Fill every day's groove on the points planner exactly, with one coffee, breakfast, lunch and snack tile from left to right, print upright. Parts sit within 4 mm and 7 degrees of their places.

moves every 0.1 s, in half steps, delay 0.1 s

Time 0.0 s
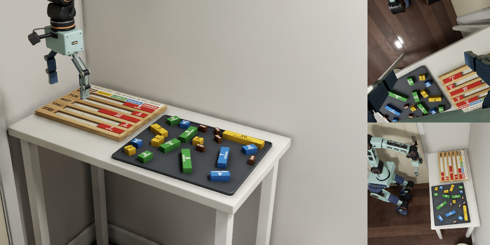C527 R422648586501600500428500569138e370551521

hold
B504499500
B514497500
B527494500
B539491500
B549488500
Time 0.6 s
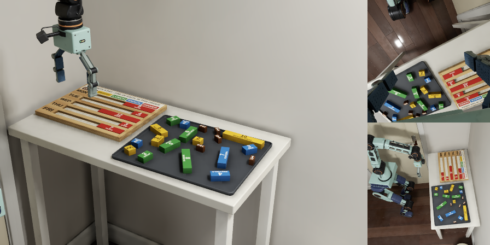C527 R429648590501600500428500569138e374551524

B556487501
B559486501
B559486500
B554487500
B546489500
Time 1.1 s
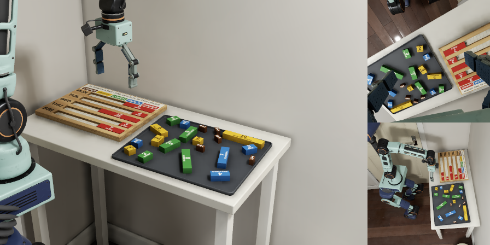C527 R455648608501600500428500569138e400551541

B537492500
B525495500
B512497500
hold
hold
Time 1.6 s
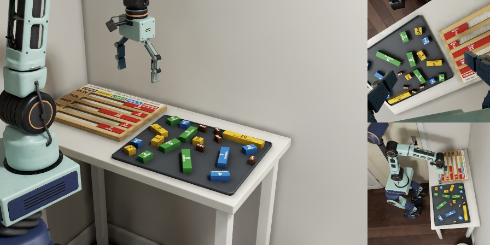C527 R468648617500600500428500569138e416551552

hold
hold
hold
R510506500500502500500
R525516503500504500500
R550532504500506500500
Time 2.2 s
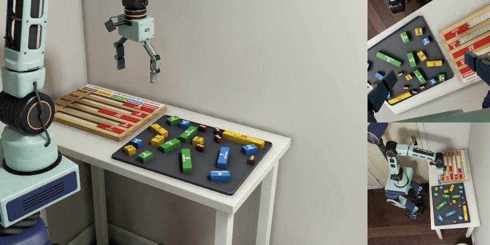C527 R468648616501600500428500569138e416551551

R568542504500510500500
R579550506500512500500
R581556507500512500460
R581560505502512500460
R583562505502512500460
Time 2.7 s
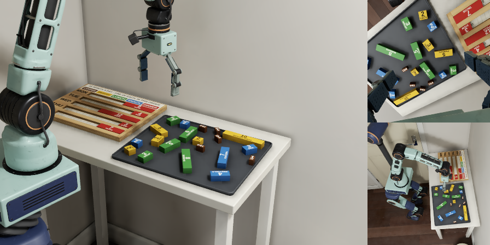C527 R486660617500600499435500576138e428556563

R581562505500512498460
R583564505500512498460
R579562506502510500460
R581562505502510498460
R583562507502512498460
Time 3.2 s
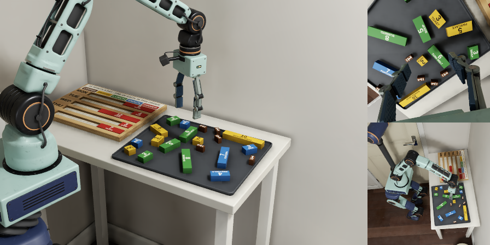C527 R509677619499600500443500582077e445567574

R579558508502512498472
R570548503502510498500
R558540504502508498500
R540526504502506498500
R523516501500504498500
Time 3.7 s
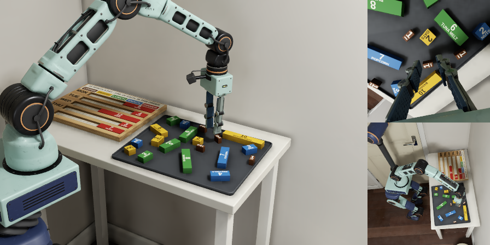C527 R529692620500600500451500587035e461583581

R510506500
hold
R500500500502500500500
hold
hold
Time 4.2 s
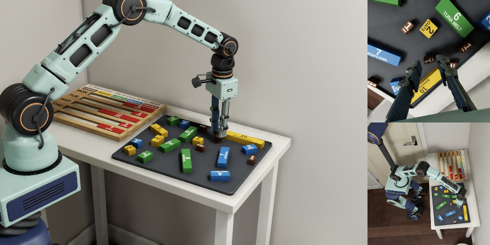C527 R532694620500600500453500588035e463586581

R498512502
R497524503500502500500
R497524503
R498514500500500500479
hold
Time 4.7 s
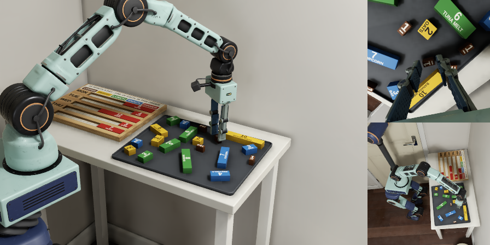C527 R531698620500600500454500589035e464587582

hold
hold
hold
hold
R500496500
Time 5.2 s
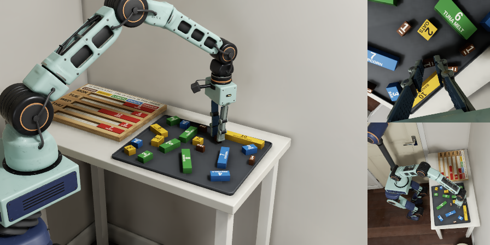C527 R531699620500600500454500589025e464587582

R500480500
R498460502
R490454508500494500500
R475460518498486500500
R448470536498474500500
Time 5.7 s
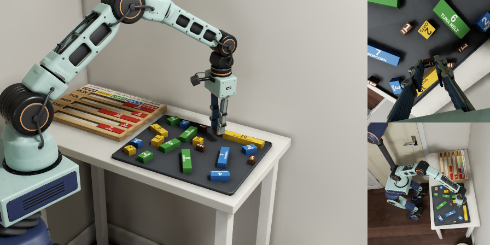C527 R531692621500600501452500588025e462584581

R427476550500462500500
R414484559500456500500
R413490560500456502500
R413496560500454502500
R414498559500454500500
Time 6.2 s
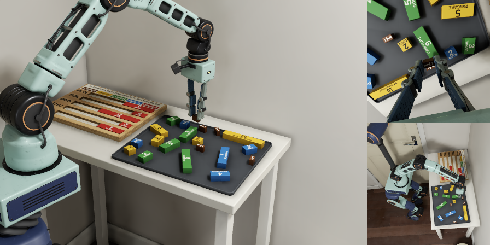C527 R511686634500600500425500566025e452577583

R413500560500456500500
R411500560500456502500
R413500562500454502500
R414500559500454500500
R413500560500456500500
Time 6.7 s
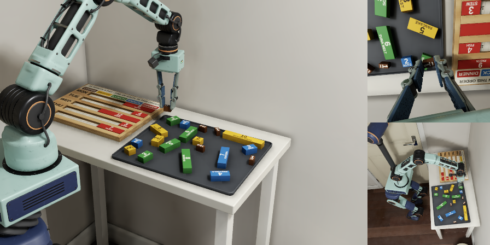C527 R488686651500600500404500528025e444575588

R413500560502456502500
R413500562502454502500
R415500561500454500500
R413500560500456500500
R411502562502456502500
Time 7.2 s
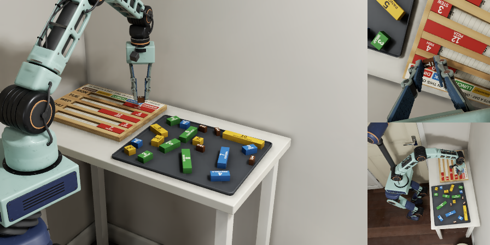C527 R464686668500600500401500485025e437577595

R414500559502456500500
R414500559500454500500
R411502560500454500500
R414504559502456502500
R415506561502456502500
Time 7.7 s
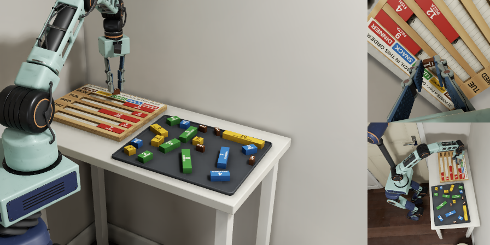C527 R440686685500600500417500445025e430584604

R416508559502456500500
R423512551500460500500
R439510542500468500500
R461508529502480502500
R475504518502488502500
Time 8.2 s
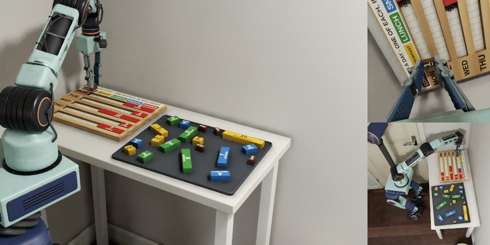C527 R419688700500600499444499417025e421597616

R488500509
R497500503500498500500
R500502500
hold
R500502500
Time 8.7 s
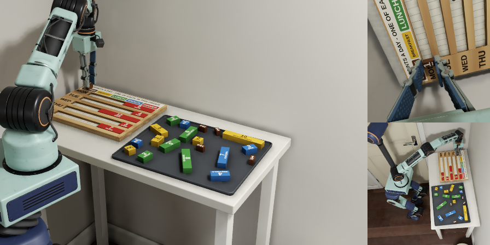C527 R415689703500600500449500414025e419599617

R503508503
R503516505
R501518506
R500516502
R500518500
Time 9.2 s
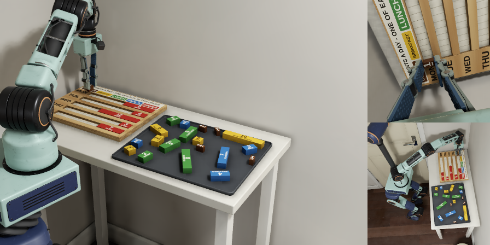C527 R415692704500600500449500414025e419602618

R500520500
R498518502
R498516502
R498510500
R498506500
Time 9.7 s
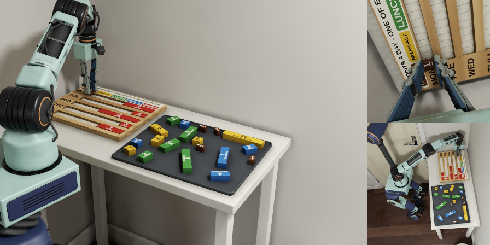C527 R415697704500600500449500414025e419604619

hold
hold
R500504500500500500510
hold
hold
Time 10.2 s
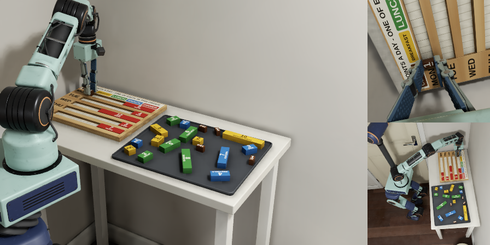C527 R415697704500600500449500414025e419604619

hold
R500490500
R500472500
R503466493
R508474482500502500500
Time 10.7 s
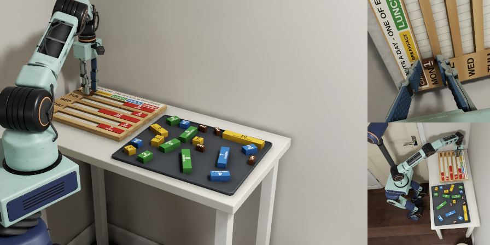C527 R415695704500600500449500414035e419603619

R518484461500504500500
R529488436500508500500
R537490416500508500500
R542494409500508500500
R544498409498510500496
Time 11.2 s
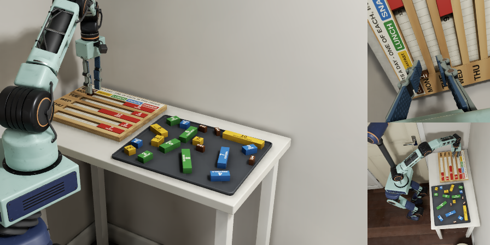C527 R421690690500600501444501417035e424587609

R542498407498510500500
R542500407498510500500
R542500409498508500500
R542500409498508500500
R542500409498510500500
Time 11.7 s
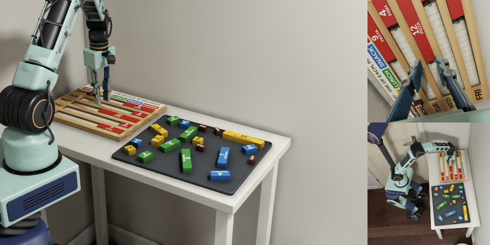C527 R433690665500600501437501422031e429571591

R544500409498510500500
R544500409498508498500
R542500409498510498500
R540500410498510500500
R544502409498510500500
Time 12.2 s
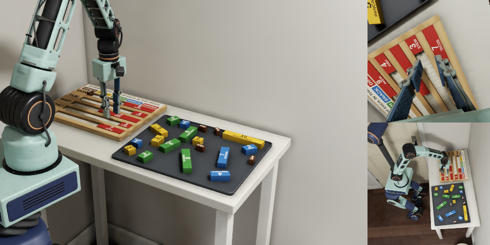C527 R444690640500600501430501428031e430561575

R544504409498510500500
R542508409498508500500
R544512409498508500500
R539514416498508500500
R534514427498508498500
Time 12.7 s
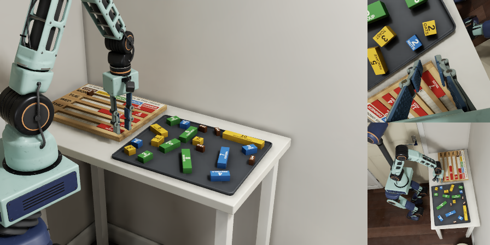C527 R456692614499600501424500435031e430556562

R525512446498506498500
R517508464500504500500
R510506481500502500500
hold
R500500500
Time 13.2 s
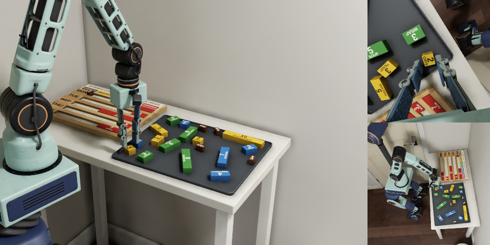C527 R462694601500600501421500438031e431555557

hold
hold
R500516500
R500528498500502500500
R500524500
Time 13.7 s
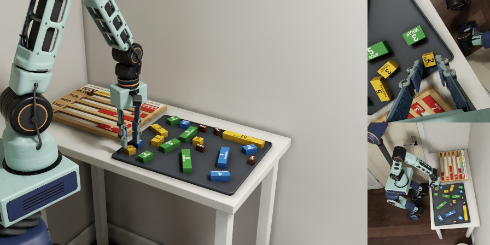C527 R462696601500600500421500438031e431555558

R498512500500500500483
R500506500
hold
hold
R500498500
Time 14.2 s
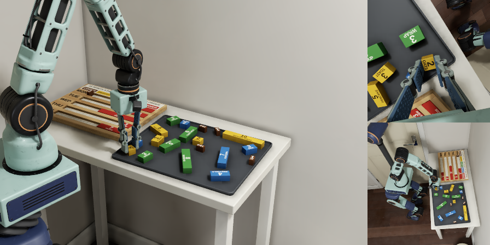C527 R462699601500600500421500439025e434557560

R500480500
R498460502500502500500
R494456511500510500500
R489464527500520500500
R478474552498540500500
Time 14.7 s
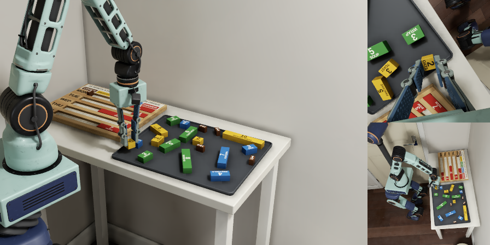C527 R461692602500600500419500442025e429554557

R468480572498558500500
R463488586500568500500
R462492590500570500500
R462496588500572500500
R462500590502572500500
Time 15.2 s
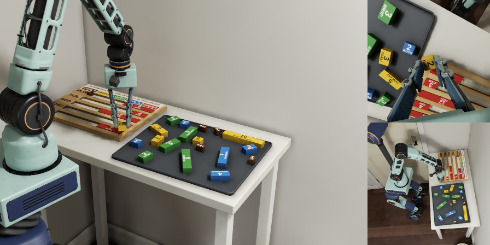C527 R453687621500600499400500490025e426556565

R462502588502572500500
R462500588502572500500
R462500588502572500500
R462500590500572500500
R462500588500570500500
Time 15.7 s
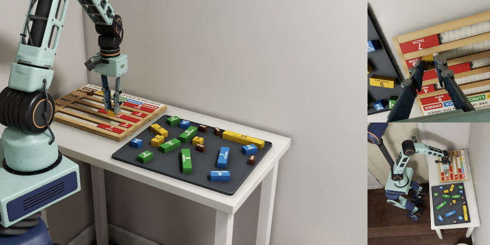C527 R443687646500600500417500556025e423562581

R462500588502570500500
R462500590502572500500
R464502588502572500500
R462504588502572500500
R462504588500570500500
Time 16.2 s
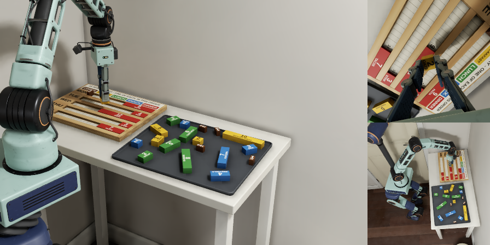C527 R433687671500600500470500596025e416573597

R464508588500570500500
R463510586502570498500
R467510575502562498500
R473508563502552500500
R483508545502536502500
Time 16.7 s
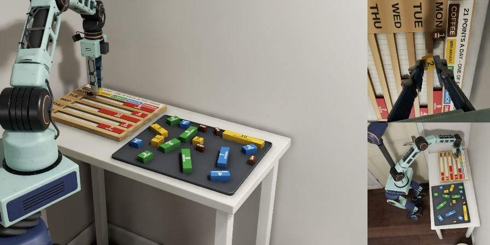C527 R423689694501600499534501594025e407590613

R489504527502520500500
R494502511502510500500
hold
hold
hold
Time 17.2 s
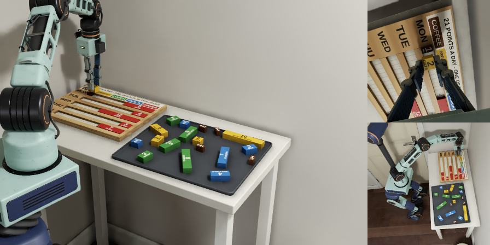C527 R420690701500600500551500586025e406597617

R500508502
R499516504
R499522504
R498520502
R498518500
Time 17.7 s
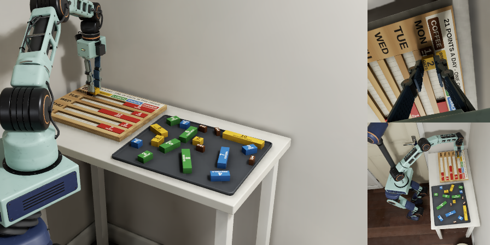C527 R420693701500600500551500586025e406599618

R498516500
R498512500
R500506500
R500502500
hold
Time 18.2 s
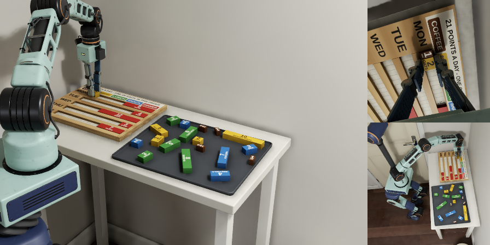C527 R419697701500600500551500586025e405600619

hold
R500502500500500500510
hold
hold
hold
R500490500
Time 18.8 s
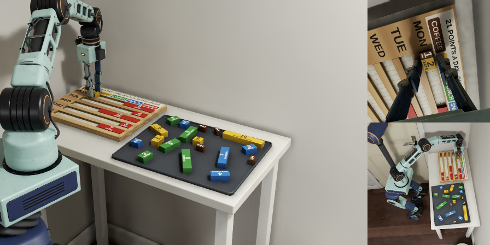C527 R419697701500600500551500586035e405600619

R500472500
R505466495500498500500
R513474485500494500500
R529484465500484500500
R547490441500476500500
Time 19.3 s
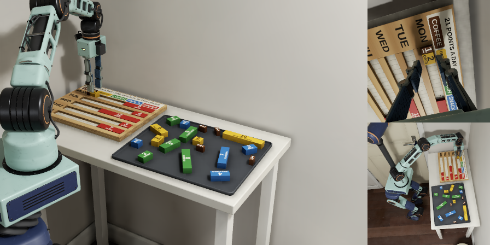C527 R421691700500600500549499587035e406596617

R559492424500470500500
R565494421498468500500
R566496418498466500500
R566498418500466500500
R566498418500466500500
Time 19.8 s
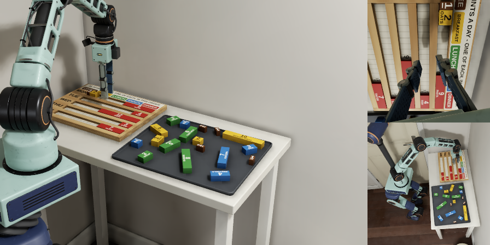C527 R436690680500600500523500597035e414580605

R566500418498466500500
R566500418498466500500
R566500418498466500500
R564498419500466500500
R566500418500466500500
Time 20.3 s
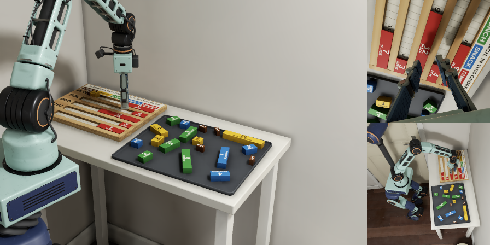C527 R454690657500600501491499600035e423570592

R566500418498466500500
R566500418498466498500
R566500418500466500500
R566504418500466500500
R566508418498466500500
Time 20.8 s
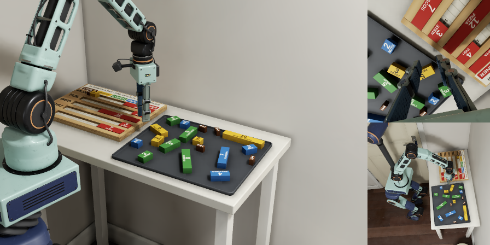C527 R472690634500600501459499591035e432564579

R568512416498466498500
R563514423500470498500
R552514436500474500500
R539512453500478500500
R526510470500486500500
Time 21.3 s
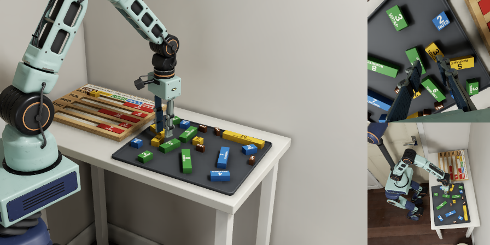C527 R489693613500600501435499576035e441563570

R513506483
R505502493498498498500
hold
hold
hold
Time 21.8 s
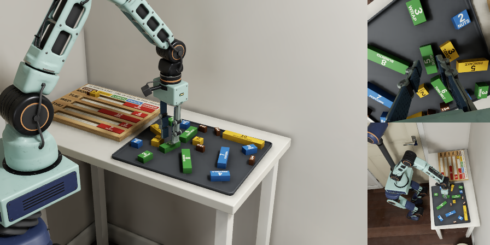C527 R493694608500600500429500571035e443564569

R498516500
R498530500500502500500
R500526502
R500512500500500500479
R500504500
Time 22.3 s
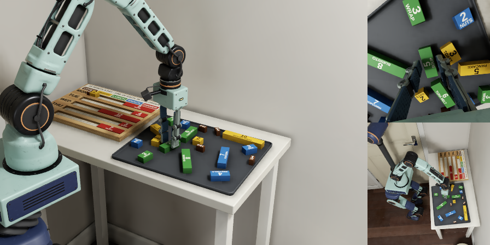C527 R493699608500600500430500572035e445565570

hold
hold
hold
hold
R500496500
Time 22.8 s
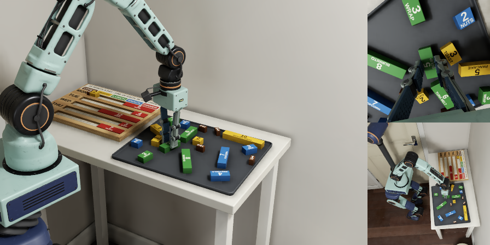C527 R493699608500600500430500571025e445566571

R500480500
R498462502
R490458510500494500500
R481466525500484500500
R466474550500470500500
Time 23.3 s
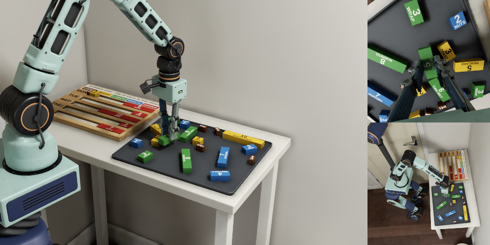C527 R491692610500600500427500569025e442563568

R450480570500458500500
R439488580500450500500
R438492583500448502500
R438496585500448502500
R438500585502448500500
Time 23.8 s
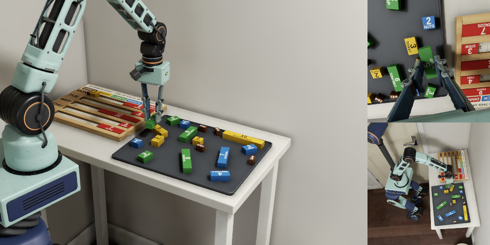C527 R477688630500600499405500533025e438563573

R436500585502448500500
R436500585502448502500
R438500583500448502500
R440500582502450500500
R438500585502450500500
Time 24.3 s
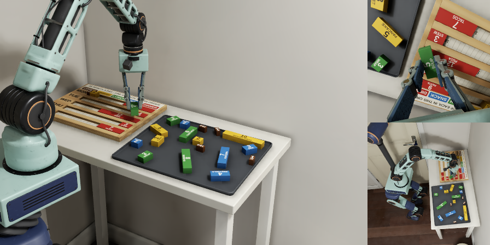C527 R460687654500600499401500483025e437569584

R436500585502448502500
R438502585502448502500
R438504585502448500500
R438508585502448500500
R438510583502450500500
